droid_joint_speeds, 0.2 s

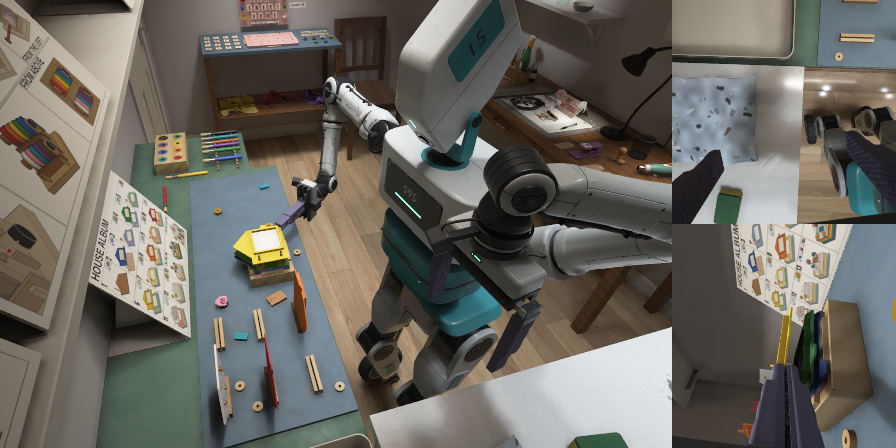R joints 29 96 -103 116 61 66 -99, 339 -332 93, 85 53 0, 0 0 -100, 1. L joints 12 135 20 107 -36 102 -153, 287 334 403, 0 0 -100, 0 -100 0, 128. Torso joints 386. Base. Camera 634 570 912, -36 -67 -65, -89 45 3

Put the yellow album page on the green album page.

[0.00, 0.00, 0.00, -0.01, 0.00, 0.00, -0.03, 1.00, 0.00, 0.00, 0.00, 0.00, 0.00, 0.00, 0.00, 0.00, 0.000, 0.000, 0.000, 0.00]
